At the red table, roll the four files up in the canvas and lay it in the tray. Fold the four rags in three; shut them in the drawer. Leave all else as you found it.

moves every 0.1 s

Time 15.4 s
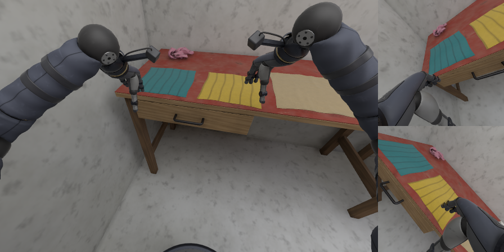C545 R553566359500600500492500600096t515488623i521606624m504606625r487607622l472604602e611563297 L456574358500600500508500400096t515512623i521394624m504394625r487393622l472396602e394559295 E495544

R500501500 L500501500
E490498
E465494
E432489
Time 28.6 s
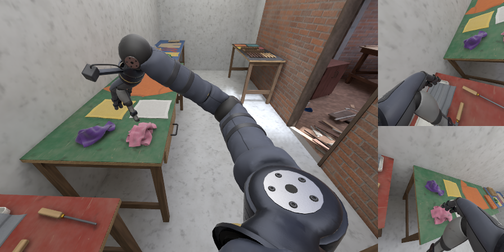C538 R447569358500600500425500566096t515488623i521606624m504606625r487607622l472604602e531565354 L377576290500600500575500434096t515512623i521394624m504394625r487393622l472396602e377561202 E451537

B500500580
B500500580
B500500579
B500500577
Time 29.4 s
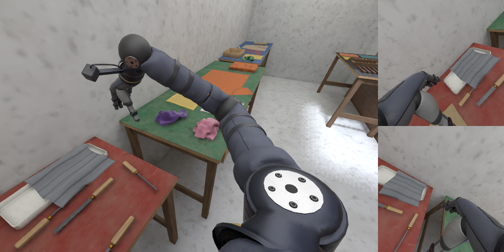C538 R447568358500600500425500566096t515488623i521606624m504606625r487607622l472604602e531565355 L377576290500600500575500434096t515512623i521394624m504394625r487393622l472396602e377561202 E451537

B500500551
B500500543
R502501501 B500500535
L501501501 B500500526
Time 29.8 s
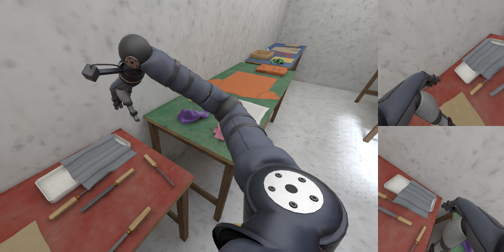C538 R447568358500600500425500566096t515488623i521606624m504606625r487607622l472604602e531565355 L377576290500600500575500434096t515512623i521394624m504394625r487393622l472396602e377561202 E451537

B500500518
R502501501 L502501502 B500500508
hold
R501501500
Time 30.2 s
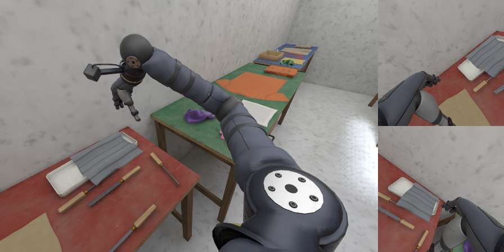C538 R447568359500600500425500566096t515488623i521606624m504606625r487607622l472604602e532565355 L377576291500600500575500434096t515512623i521394624m504394625r487393622l472396602e377561203 E451537

hold
hold
hold
E504502
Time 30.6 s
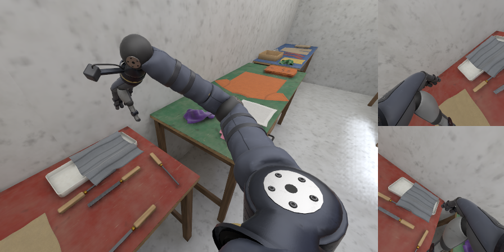C538 R447568358500600500425500566096t515488623i521606624m504606625r487607622l472604602e532565355 L377576291500600500575500434096t515512623i521394624m504394625r487393622l472396602e377561203 E451537

E522508
E553519
E586531
E613540
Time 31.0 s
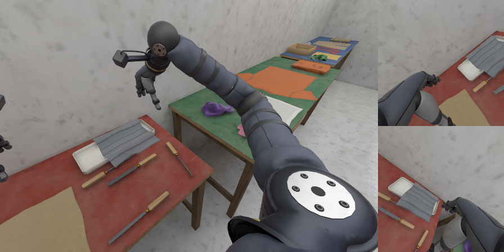C541 R472567366500600500438500579096t515488623i521606624m504606625r487607622l472604602e554564347 L391575312500600500562500422096t515512623i521394624m504394625r487393622l472396602e374560226 E462541

E626544
E624543
E606537
E574526
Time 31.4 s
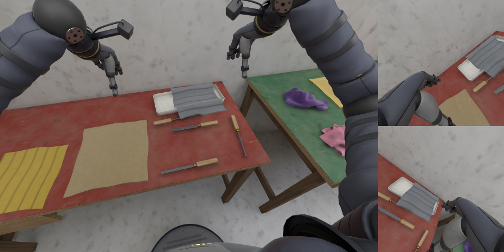C552 R545563363500600500486500599096t515488623i521606624m504606625r487607622l472604602e607560305 L448571357500600500514500401096t515512623i521394624m504394625r487393622l472396602e391556291 E492552

hold
hold
hold
hold
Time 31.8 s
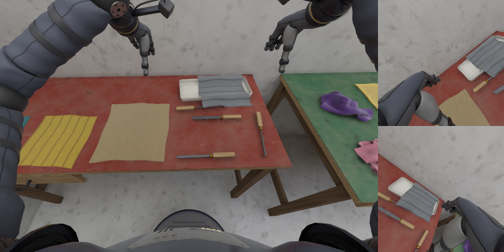C555 R563562356500600500500500600096t515488623i521606624m504606625r487607622l472604602e616559290 L466570364500600500500500400096t515512623i521394624m504394625r487393622l472396602e400555306 E500554

hold
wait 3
Ri501500500r500492501l500499501
Ri502500500m501500500r500462496l502480507
Rm502500500r502437471l505448498
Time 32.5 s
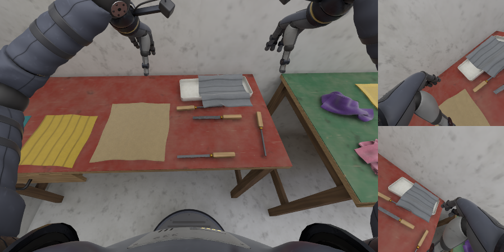C555 R564562356500600500500500600096t515488623i522605624m504606625r487581621l473592607e616559290 L467570364500600500500500400096t515512623i521394624m504394625r487393622l472396602e400555306 E500554

Ri502500500m502500500r502446450l507437471
Rr502473451l505458452
Rr501495472l502486464
Rl500500482
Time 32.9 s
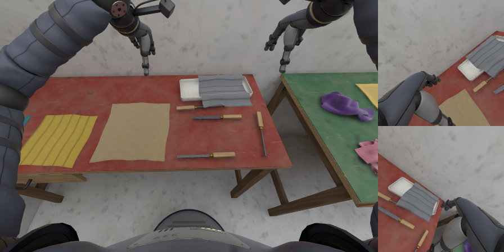C555 R564562356500600500500500600096t515488623i524605624m506606625r490540568l478538564e616559290 L467570364500600500500500400096t515512623i521394624m504394625r487393622l472396602e400555306 E500554

Rr500501497l500501495
R500503500t500508501i500489501m500492500l501501496
R499507501t500512501i500485501m500488500r500500499
R497512503t500512501i500487500m500488500
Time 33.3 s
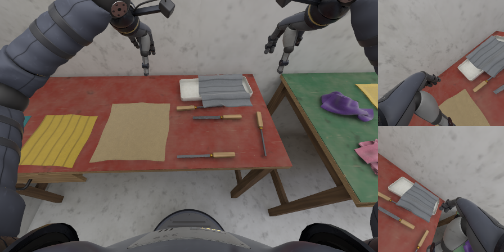C555 R563564356500600500500500600083t515497624i524593626m506597625r490540566l479539560e617559290 L467570364500600500500500400096t515512623i521394624m504394625r487393622l472396602e400555306 E500554

R495517504t500512500i500489500m500488500
R493524506t500513500i500488500m500488500
R491530507500499500500t500513500i500495500m500488500
R490535509t500505500i500495500m500495500
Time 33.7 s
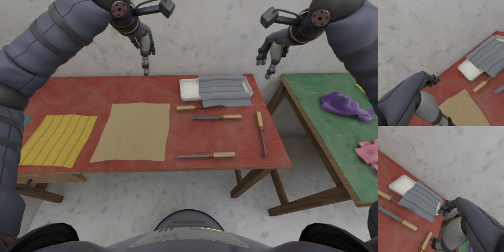C555 R560575359500600500499500600056t515512624i524582625m506583625r490540566l479539560e616564290 L467570364500600500500500400096t515512623i521394624m504394625r487393622l472396602e400555306 E500554

R489540510t500504500m500495500
R488545511i500497500m500498500
R487547511500499500500t500511499i499494499m500494499r500501498l500500498
R487547511t500502500i500498500m500498500r500501500l500499500
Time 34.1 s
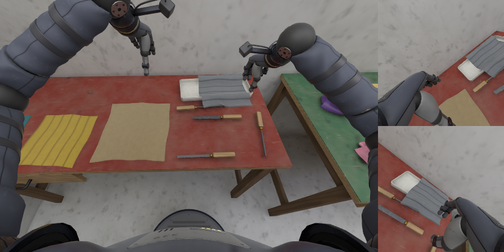C555 R555594364500600499498501600045t515518624i523577625m506578625r490540565l479539559e613573290 L467570364500600500500500400096t515512623i521394624m504394625r487393622l472396602e400555306 E500554

R488547512501499500500t500499500i500501500m501500500r500500501l500500501
R488545511m500502500l500500501e492517500
R490543509m500501500e493514500
R492539506
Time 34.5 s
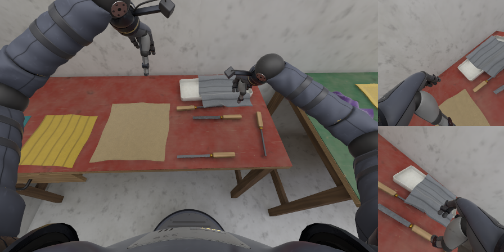C555 R550613369500600500498500600050t515515624i524579625m506579625r490540566l478539560e609580290 L467570364500600500500500400096t515512623i521394624m504394625r487393622l472396602e400555306 E500554

R494536504
R496534503
R499533501500499500500
R500530500
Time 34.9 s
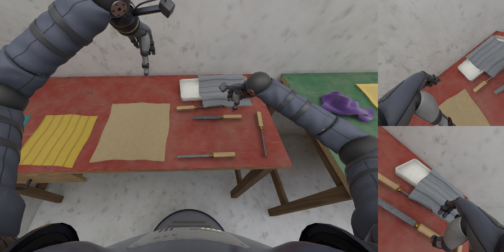C555 R549628370500600500497500600050t515515624i524579625m506579625r490540566l478539560e607586289 L467570364500600500500500400096t515512623i521394624m504394625r487393622l472396602e400555306 E500554

R500526500
R500521500
R500515500
R500509500
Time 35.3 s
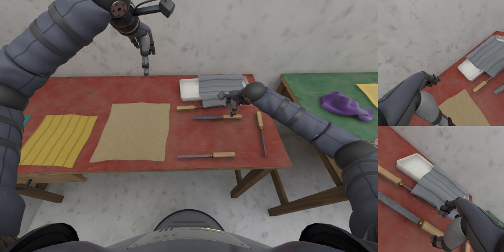C555 R548636370500600500497500600050t515515624i524579625m506579625r490540566l478539560e606590287 L467570364500600500500500400096t515512623i521394624m504394625r487393622l472396602e400555306 E500554

hold
hold
hold
R500504500
R500508500
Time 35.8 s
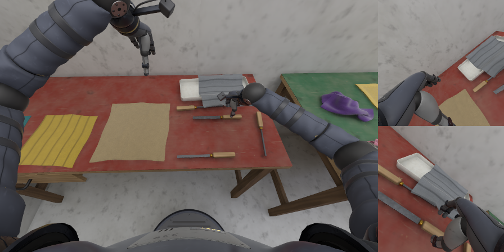C555 R548636370500600500497500600050t515515624i524579625m506579625r490540566l478539560e606591287 L467570364500600500500500400096t515512623i521394624m504394625r487393622l472396602e400555306 E500554

R500513499
R500517499
R500518500
R500518500
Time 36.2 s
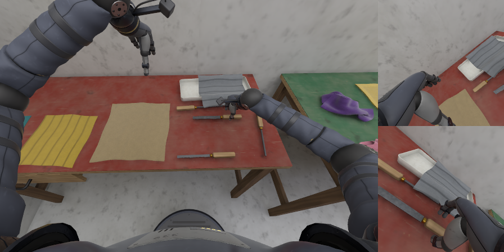C555 R548643370500600500497500600050t515515624i524579625m506579625r490540566l478539560e605593286 L467570364500600500500500400096t515512623i521394624m504394625r487393622l472396602e400555306 E500554

R500514500
R500510500
hold
R500502499
